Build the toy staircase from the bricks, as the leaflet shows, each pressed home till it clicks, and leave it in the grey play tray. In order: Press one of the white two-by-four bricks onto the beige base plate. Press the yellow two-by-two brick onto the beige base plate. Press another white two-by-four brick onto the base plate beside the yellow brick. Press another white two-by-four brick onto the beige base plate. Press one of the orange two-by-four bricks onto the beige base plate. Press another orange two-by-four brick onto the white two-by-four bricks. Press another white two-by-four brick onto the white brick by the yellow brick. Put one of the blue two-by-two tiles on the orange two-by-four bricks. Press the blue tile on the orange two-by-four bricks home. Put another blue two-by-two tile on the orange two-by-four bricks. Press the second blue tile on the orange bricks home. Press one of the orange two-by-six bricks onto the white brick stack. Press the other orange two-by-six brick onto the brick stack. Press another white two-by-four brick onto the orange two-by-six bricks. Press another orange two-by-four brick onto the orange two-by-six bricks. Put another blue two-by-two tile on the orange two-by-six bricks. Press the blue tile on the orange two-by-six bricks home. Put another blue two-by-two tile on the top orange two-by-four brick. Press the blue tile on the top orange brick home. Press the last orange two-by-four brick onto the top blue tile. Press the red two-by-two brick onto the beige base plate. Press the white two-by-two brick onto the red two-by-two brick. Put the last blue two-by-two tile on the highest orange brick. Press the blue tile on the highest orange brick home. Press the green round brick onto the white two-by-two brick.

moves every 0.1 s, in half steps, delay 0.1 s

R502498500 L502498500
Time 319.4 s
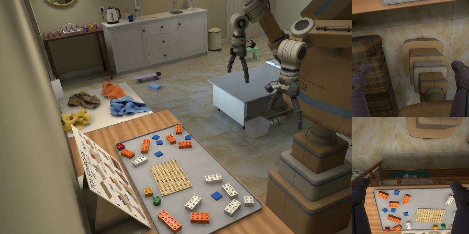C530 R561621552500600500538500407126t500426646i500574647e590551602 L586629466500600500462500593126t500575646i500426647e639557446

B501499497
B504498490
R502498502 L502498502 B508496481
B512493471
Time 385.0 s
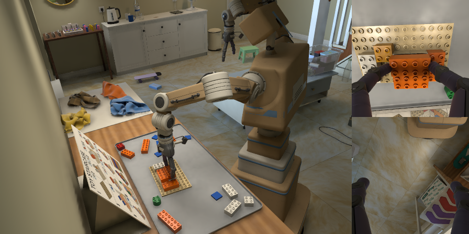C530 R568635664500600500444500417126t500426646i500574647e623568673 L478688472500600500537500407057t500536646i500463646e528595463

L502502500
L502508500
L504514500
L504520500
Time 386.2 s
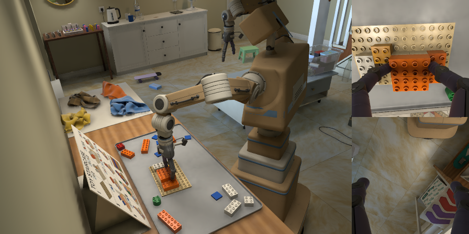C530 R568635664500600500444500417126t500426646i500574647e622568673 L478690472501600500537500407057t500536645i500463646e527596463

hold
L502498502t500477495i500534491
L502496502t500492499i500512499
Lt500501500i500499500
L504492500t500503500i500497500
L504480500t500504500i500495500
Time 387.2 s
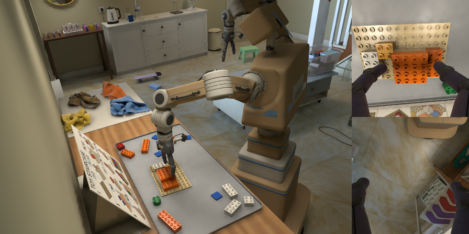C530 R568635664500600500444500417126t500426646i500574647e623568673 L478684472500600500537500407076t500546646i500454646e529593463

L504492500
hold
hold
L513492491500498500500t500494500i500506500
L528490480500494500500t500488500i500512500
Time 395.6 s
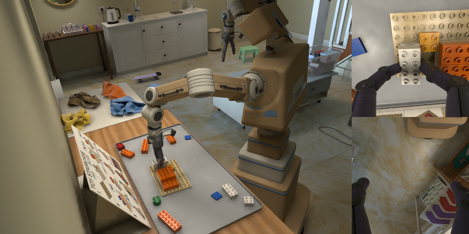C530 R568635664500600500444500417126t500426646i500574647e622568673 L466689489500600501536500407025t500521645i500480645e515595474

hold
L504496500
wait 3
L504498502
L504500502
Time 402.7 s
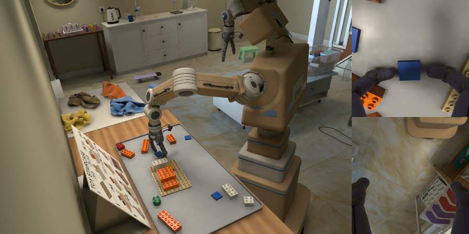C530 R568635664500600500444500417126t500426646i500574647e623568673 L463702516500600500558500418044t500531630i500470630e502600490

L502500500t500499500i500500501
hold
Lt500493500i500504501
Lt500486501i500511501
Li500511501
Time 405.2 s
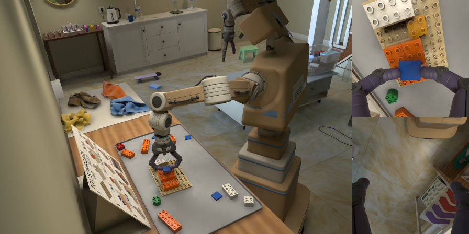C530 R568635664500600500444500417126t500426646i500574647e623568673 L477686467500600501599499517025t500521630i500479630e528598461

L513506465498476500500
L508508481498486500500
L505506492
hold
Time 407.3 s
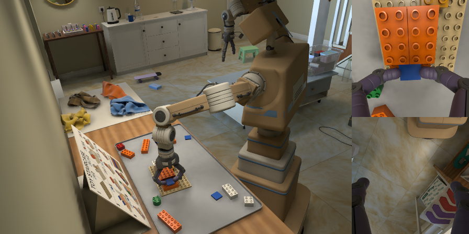C530 R568635664500600500444500417126t500426646i500574647e622568673 L479695459500600500593500536025t500521630i500479630e529603458

L502504500
hold
hold
L502494500
L502486502
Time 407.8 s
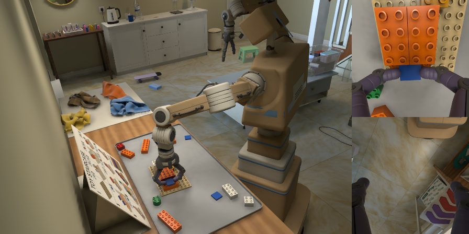C530 R568635664500600500444500417126t500426646i500574647e622568673 L479695459500600500593500536025t500521630i500479630e529603458

L502486504500496500500
L502490506500494500500
hold
hold
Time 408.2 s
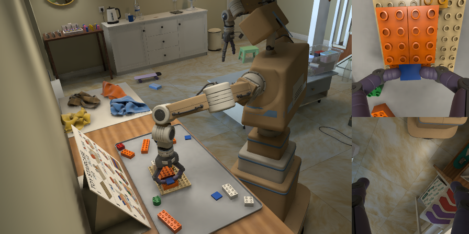C530 R568635664500600500444500417126t500426646i500574647e622568673 L479694460500600500592500538025t500521630i500479630e529602459

hold
L502492504
L502488506500498502500
hold
L502494502
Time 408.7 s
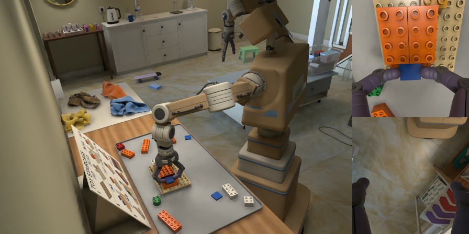C530 R568635664500600500444500417126t500426646i500574647e623568673 L478693460500600500592500539025t500521630i500479630e529602459

hold
hold
L504500500
L504506500
L504508500
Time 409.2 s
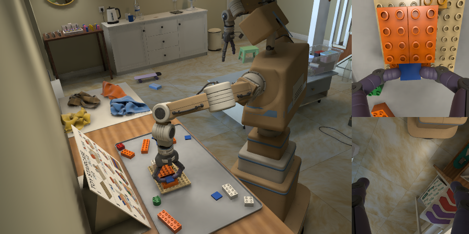C530 R568635664500600500444500417126t500426646i500574647e623568673 L478693461500600500592500539025t500521630i500479630e529602458

L502506500
L502504500
L502504500
L504504500
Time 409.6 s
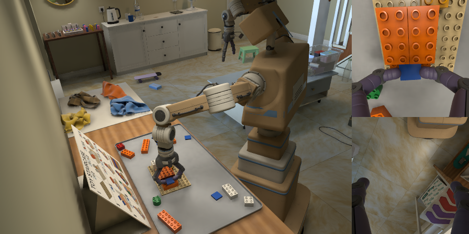C530 R568635664500600500444500417126t500426646i500574647e623568673 L478695461500600500592500539025t500521630i500479630e529603458

L504506500
hold
hold
L502498500t500488494i500519491
L502492500t500496498i500507497
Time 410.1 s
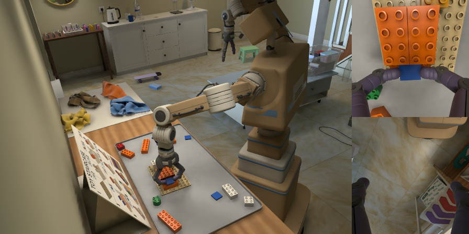C530 R568635664500600500444500417126t500426646i500574647e622568673 L478695461500600500592500539025t500521630i500479630e529603458

L502486500t500501500i500499500
L506480501t500503500i500497500
L517482507t500505500i500495500
L527490512
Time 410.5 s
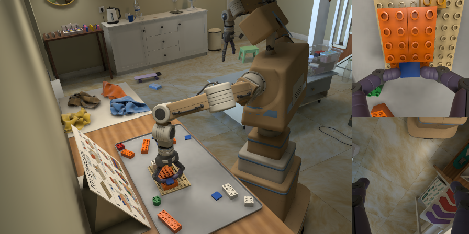C530 R568635664500600500444500417126t500426646i500574647e623568673 L479692461500600500592500539030t500524630i500477630e530601458

L527498512
L521504508
L510512505
L504518504
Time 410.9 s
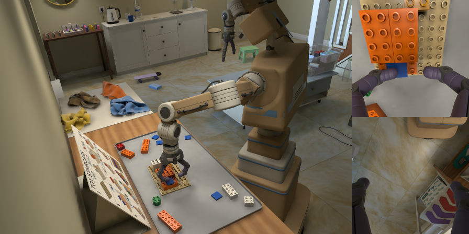C530 R568635664500600500444500417126t500426646i500574647e622568673 L483693463500600500592500539035t500526630i500475630e533600457

L504518502i500499501
L506518501
L504514502i500498504
L506508501
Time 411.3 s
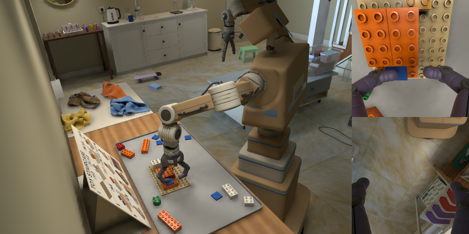C530 R568635664500600500444500417126t500426646i500574647e622568673 L483695463498600500592502539034t500527630i500476626e533601457

L506490501i500497507
L506472501i500497507
L504474502i500497505
Li500500499
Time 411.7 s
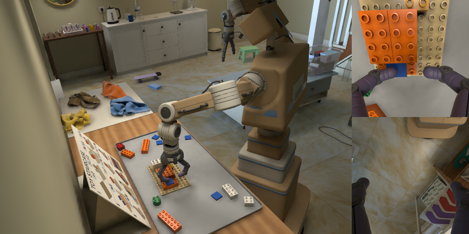C530 R568635664500600500444500417126t500426646i500574647e622568673 L483692463499600500592501539037t500527630i500473633e533600457

Li500501498
hold
L502494500t500504500i500497499
L502482504500502500500
L505470516500508500500
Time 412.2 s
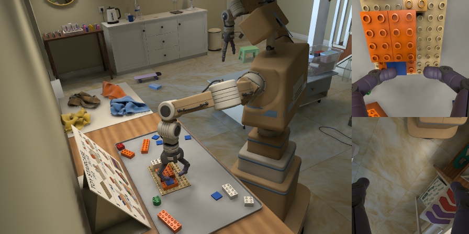C530 R568635664500600500444500417126t500426646i500574647e622568673 L483692463500600500592500539038t500527630i500473631e534600457

L510468545500524500500
L516474573500540500500
L520486593500552500500
L518496599500556500500e474490520
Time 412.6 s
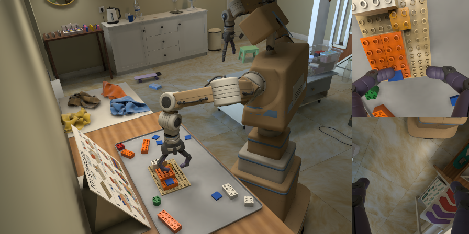C530 R568635664500600500444500417126t500426646i500574647e622568673 L485686472500600500597500523044t500530630i500470631e534597458

L521502603500558498500e464486527
L521504605502556498500e458498526
L521506607502558500500e450508528
L521508605502558500500e445506539
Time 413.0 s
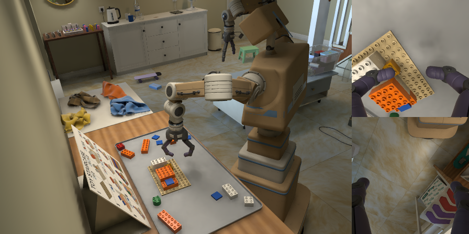C530 R568635664500600500444500417126t500426646i500574647e622568673 L489686493500600499598500481044t500530630i500470631e528595463

L521508605502558500500e442492555
L521508605502556500500e441486567
L521508605502556500500
L519508603504556498500
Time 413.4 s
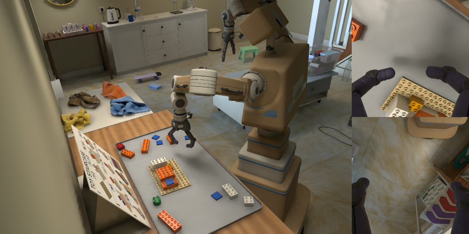C530 R568635664500600500444500417126t500426646i500574647e622568673 L493689516499600498581500442044t500530630i500470631e515593474

L519506603504556498500
L518506595502552500500
L517508581502544500500
L513510565504536500500e474510554
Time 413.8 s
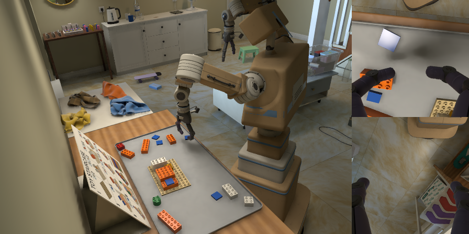C530 R568635664500600500444500417126t500426646i500574647e622568673 L496691537500600498552499415044t500530630i500470631e507587495

L509510541504522500500e476526526
L506510522502512500500e481524514
L503506510
hold
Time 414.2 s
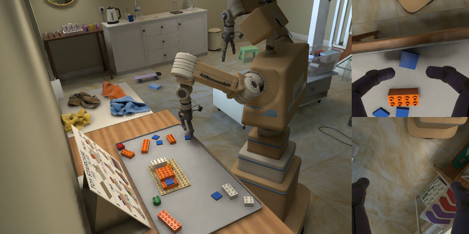C530 R568635664500600500444500417126t500426646i500574647e623567673 L499694547500600499535499406044t500530630i500470631e502590504

hold
hold
hold
hold
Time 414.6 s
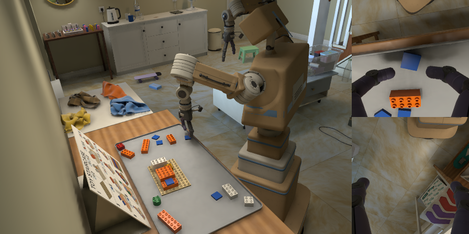C530 R568635664500600500444500417126t500426646i500574647e623567673 L498694547500600500535500406044t500530630i500470631e502591504

L502498498
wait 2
L502496500
hold
L502500500
L502512500
L504524500
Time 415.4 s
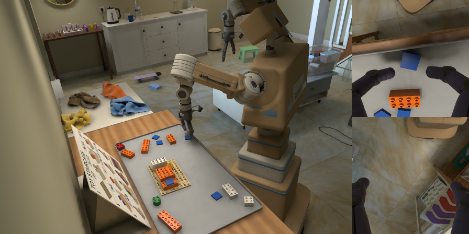C530 R568635664500600500444500417126t500426646i500574647e623567673 L498694547500600500535500406044t500530630i500470631e502591504

L504530500
L502528500
L502520500
L502512500
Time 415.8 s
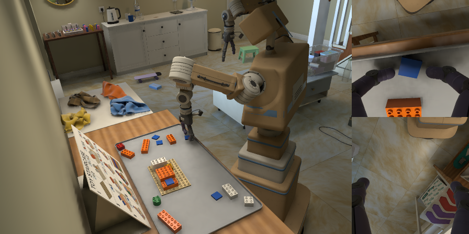C530 R568635664500600500444500417126t500426646i500574647e623567673 L498701547500600500535500406044t500530630i500470631e499594506

hold
hold
hold
Lt500492500i500505500
Lt500486500i500511500
